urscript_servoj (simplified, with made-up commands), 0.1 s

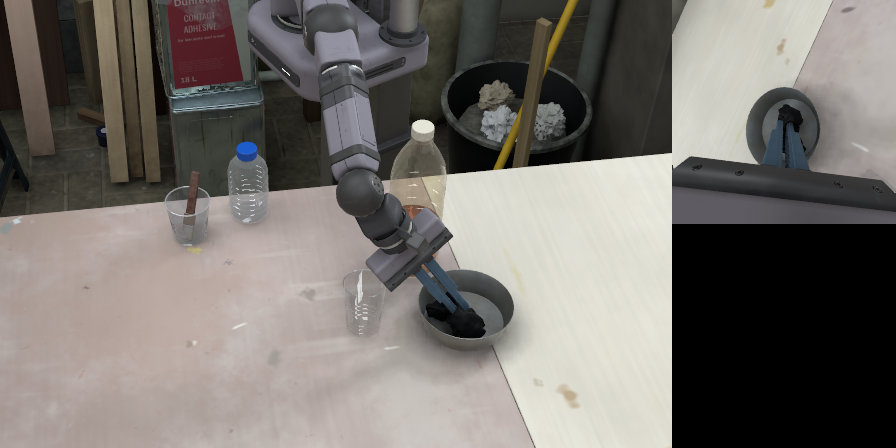R joints -66 74 39 41 62 -35, 178 639 904, -46 38 -80, 86 -3 -51, 5. Torso joints 851. Camera 1038 1544 2216, -42 -60 -68, -83 55 2
servoj([-1.1440, 1.2966, 0.6891, 0.7114, 1.0820, -0.6117])
rq_move(244)
set_torso([0.851])

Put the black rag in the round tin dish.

servoj([-1.1445, 1.2948, 0.6915, 0.7110, 1.0799, -0.6120])
rq_move(241)
